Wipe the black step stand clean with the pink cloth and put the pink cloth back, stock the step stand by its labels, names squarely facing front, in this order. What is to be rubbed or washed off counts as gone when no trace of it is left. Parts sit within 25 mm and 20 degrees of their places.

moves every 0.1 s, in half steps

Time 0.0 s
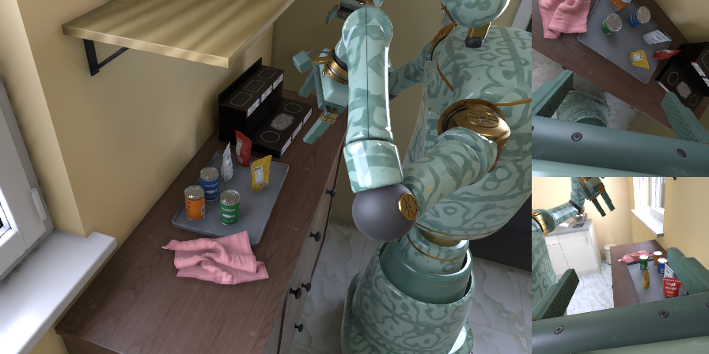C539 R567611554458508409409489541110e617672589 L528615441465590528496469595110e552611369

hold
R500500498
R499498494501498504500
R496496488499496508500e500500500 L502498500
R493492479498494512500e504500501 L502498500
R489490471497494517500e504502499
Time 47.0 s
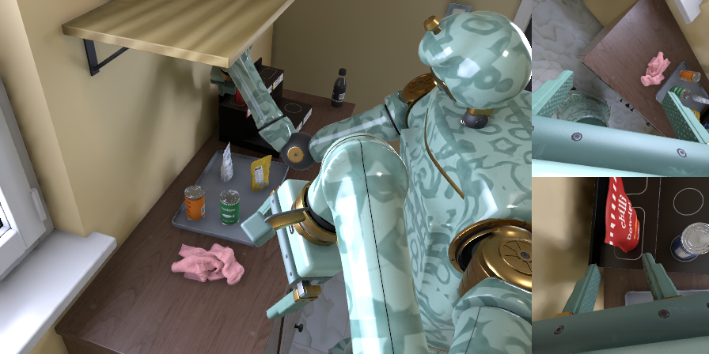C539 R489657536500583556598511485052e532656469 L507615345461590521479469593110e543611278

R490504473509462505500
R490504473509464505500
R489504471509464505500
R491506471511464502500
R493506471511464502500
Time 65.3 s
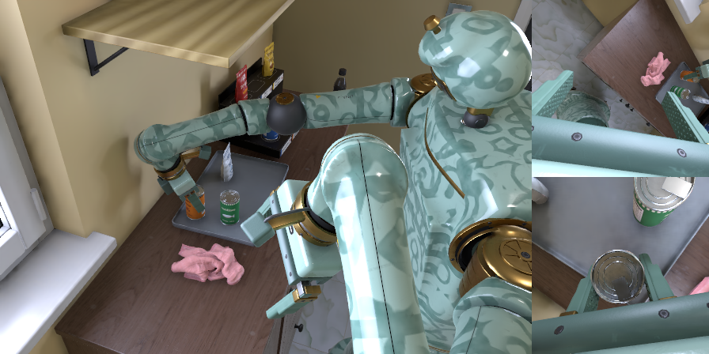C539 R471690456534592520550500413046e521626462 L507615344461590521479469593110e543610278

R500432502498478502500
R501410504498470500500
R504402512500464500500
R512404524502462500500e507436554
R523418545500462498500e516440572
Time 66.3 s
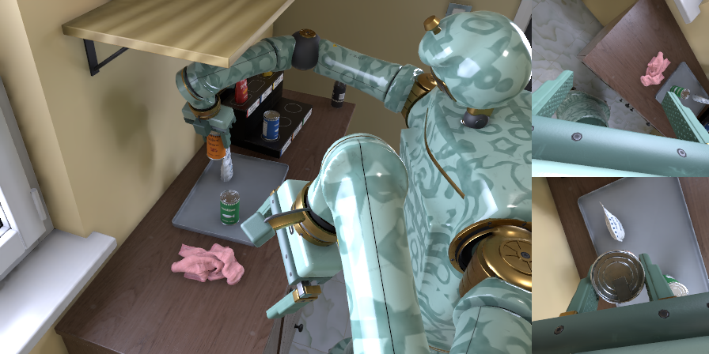C539 R483660481514592536593501463046e532606503 L507615344461590521479469593110e543610278

R549498589500462498500
R547498590500462500500
R546498588502462500500e575532577
R548498586502462500500
R548498586502462498500
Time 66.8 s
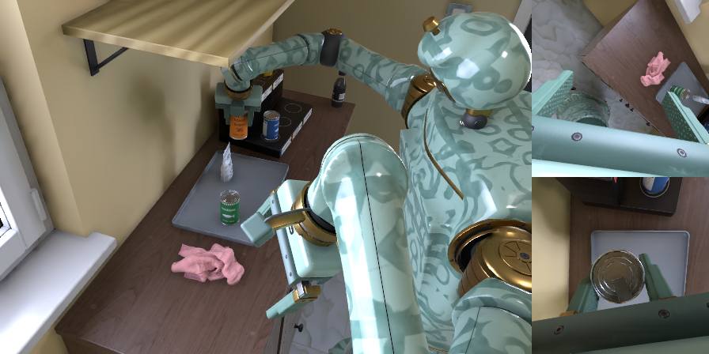C539 R496660505500592539600501499046e552614525 L507615345461590521479469593110e543610278

R548498587502462500500
R548498586500464500500
R548498586500464500500
R546498584502462500500
R548496584502462500500
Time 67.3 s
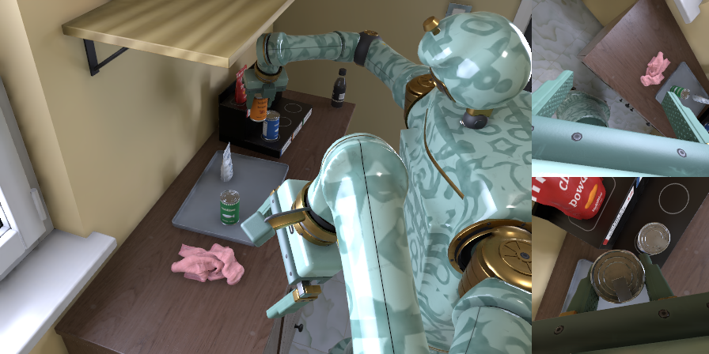C539 R509660528486592536594500534046e579618537 L507615345461590521479469593110e543610278

R548496584502462500500
R548496584502460500500
R548498584500460500500
R548502584500462500500
R545518578502462502500
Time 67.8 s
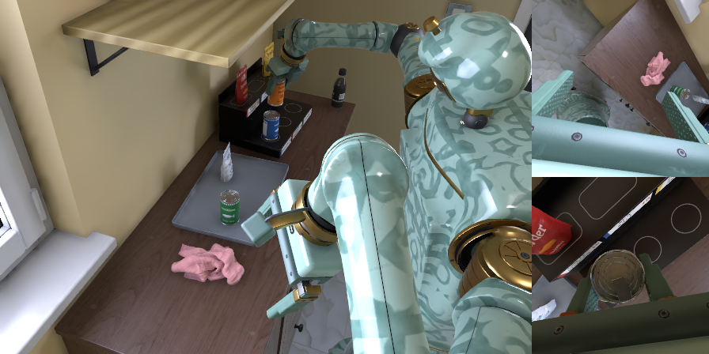C539 R521661551475592529576500565046e605613540 L507615345461590521479469593110e543610278

R541540566502460502500
R531560552502462500500
R517578530502464500500
R506578511500470500500
R502560502500480500500
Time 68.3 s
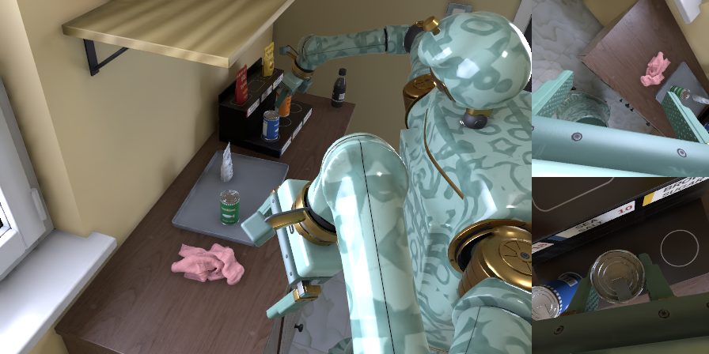C539 R527679561466592520552500585046e615610538 L507615345461590521479469593110e543610278

R502536498500490500500
R501514496
hold
hold
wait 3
R500500498
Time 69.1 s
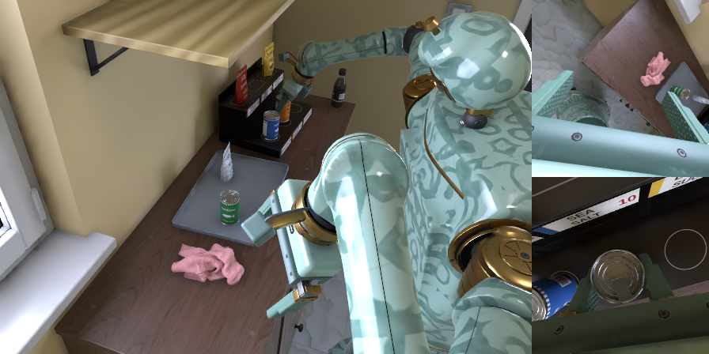C539 R527682560466592519550500586046e614611538 L507615345461590521479469593110e543610278

R501504496
R503504493
R503504493
R501506496
R500508498
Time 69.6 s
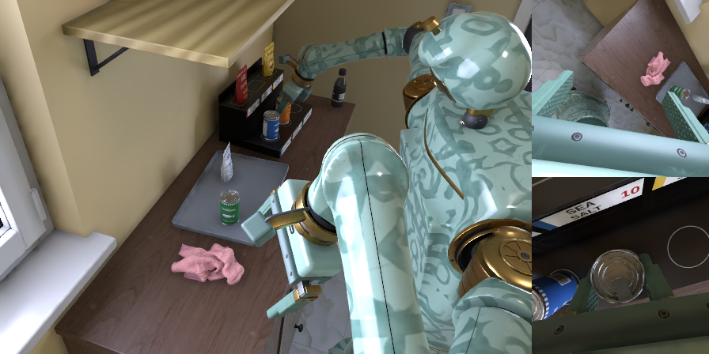C539 R527684559466592519550500586046e614611538 L507615345461590521479469593110e543610278

R502498500
hold
hold
R500498498
hold
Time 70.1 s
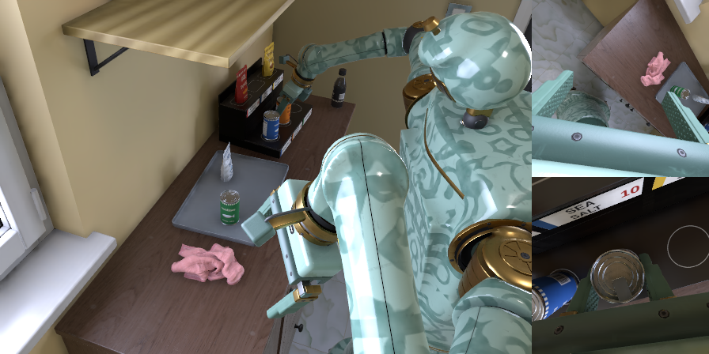C539 R527684559466592519550500586046e614611538 L507615345461590521479469593110e543610278

R500498500
R500498500500500500525
hold
hold
hold
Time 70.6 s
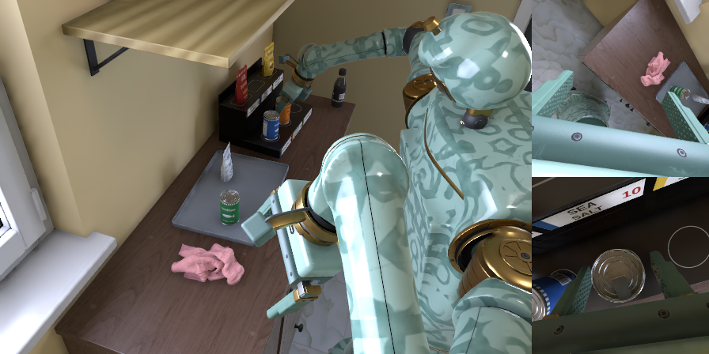C539 R527684559466592519550500586071e614611538 L507615345461590521479469593110e543610278

R502494500
R506474497500508500500
R511450492500518500500
R511428482500528500500
R507420468500534500500
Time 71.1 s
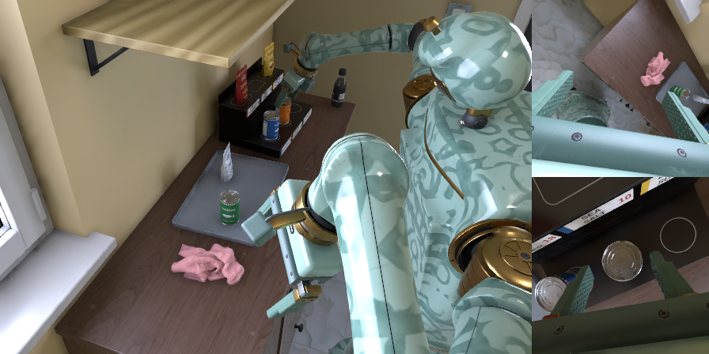C539 R529671556469592525563500578071e617609538 L507615345461590521479469593110e543610278

R498428450498536500500
R489446433498538498500
R479472418500538498500
R470494414500538498500
R462506413500538498500
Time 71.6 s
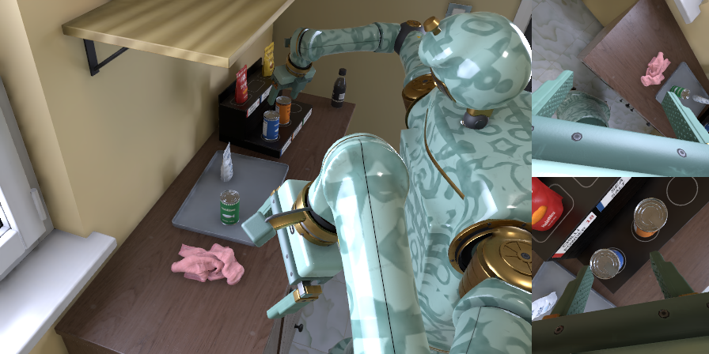C539 R524662537480592534586500551071e606611540 L507615344461590521479469593110e543610278

R456512416500538500500
R449514421498538500500e385548492
R443514424498538500500
R438512429500540500500
R436512431500540500500
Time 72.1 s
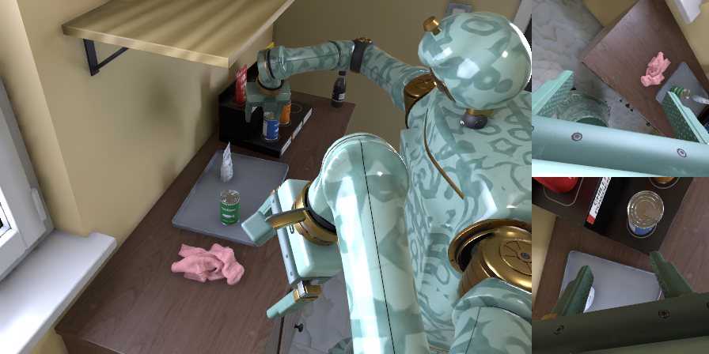C539 R508666516493592538598500517071e575623536 L507615345461590521479469593110e543610278

R435510435500538500500
R433510438500538500500
R432512440500538500500
R434510444500534500500
R446508454500526502500
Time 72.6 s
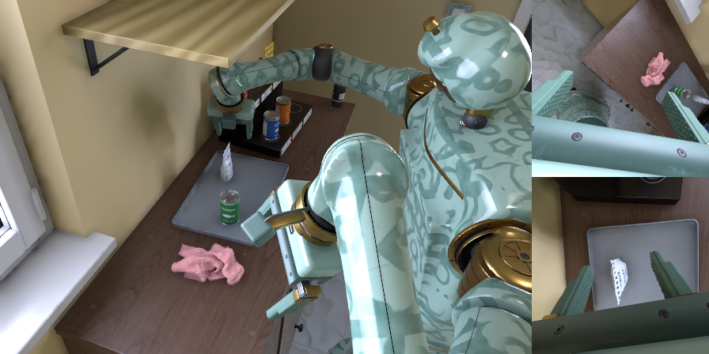C539 R490669500507592539599499484071e548622521 L507615344461590521479469593110e543610278

R463506469500518502500
R481502485498510502500
hold
hold
R502500502
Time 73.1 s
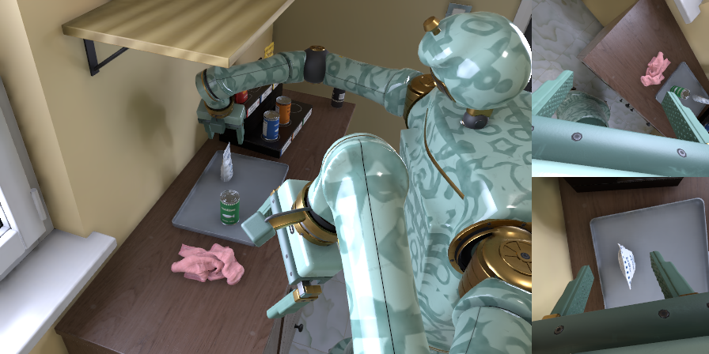C539 R487670497509592538598500478071e542622516 L507615345461590521479469593110e543610278

hold
R502506500500500500462
R504528499
R504552499
R502568500500498500500
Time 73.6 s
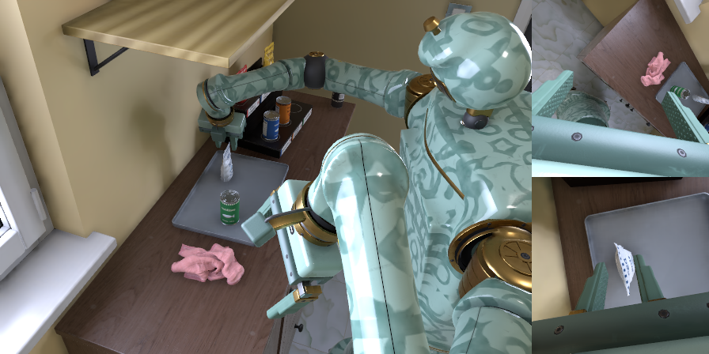C539 R487678497509592538598500478033e543626516 L507615344461590521479469593110e543610278

R502568498
R502552498
R502532500
R502516500
hold
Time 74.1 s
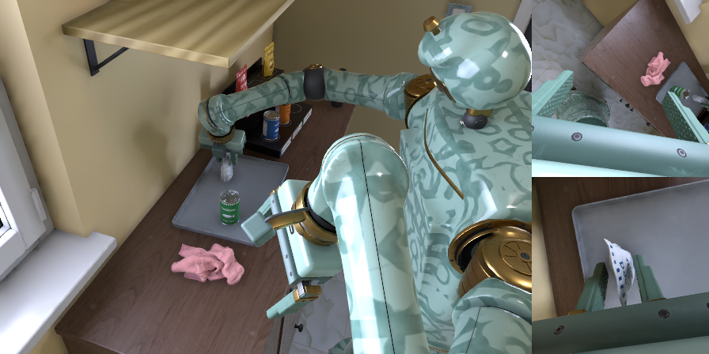C539 R487688496509592538598500479033e544633514 L507615345461590521479469593110e543610278

hold
R500498500500500500497
hold
R502498500500500500497
hold
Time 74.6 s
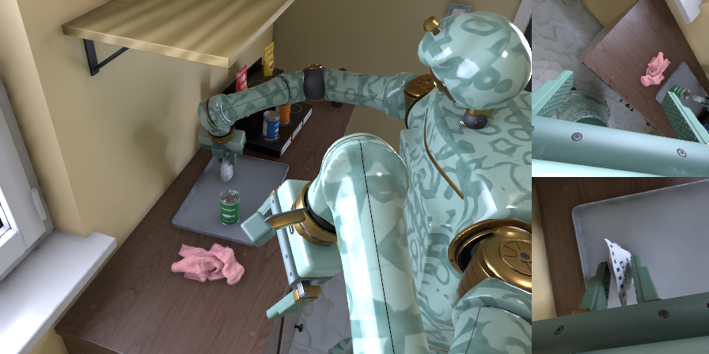C539 R487688496509592538598500479027e543633514 L507615344461590521479469593110e543610278

R500498500502500500497
hold
R500500500500500500497
hold
R502500500500500500497
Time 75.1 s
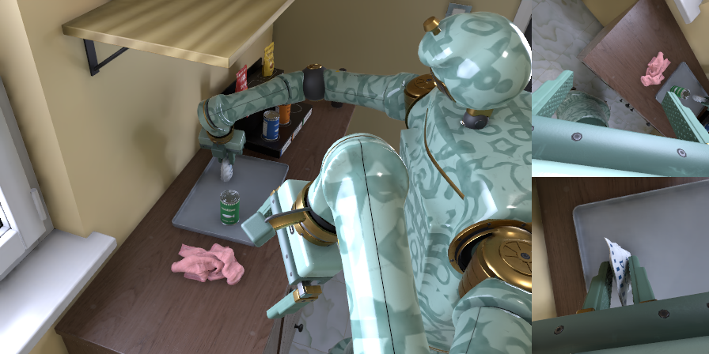C539 R487688496509592538598500479022e543633514 L507615344461590521479469593110e543610278

hold
R502498500500500500497
R502498500500500500497
R500498502500500500497
R500500500500500500497
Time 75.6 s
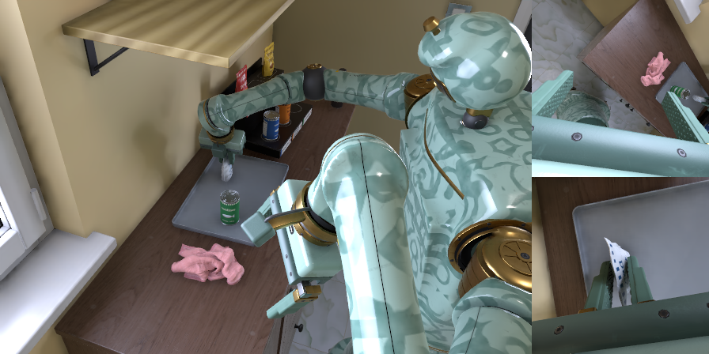C539 R487688497509592538598500479019e543633514 L507615344461590521479469593110e543610278

R500498500500500500497
R502480500500500502497
R504454499500502502497
R515428506500504500497
R531410515500506500497
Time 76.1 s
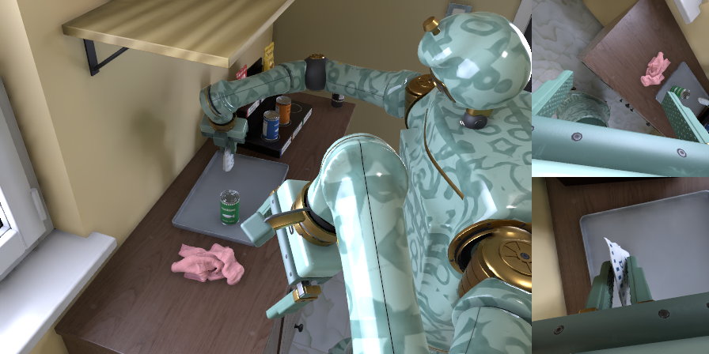C539 R489677497509592539597500477018e544627516 L507615344461590521479469593110e543610278

R553412528500506500500
R573426539500506500497
R586444547500506498500
R593458550500506498500e583454554
R596470556500508498497e593464550
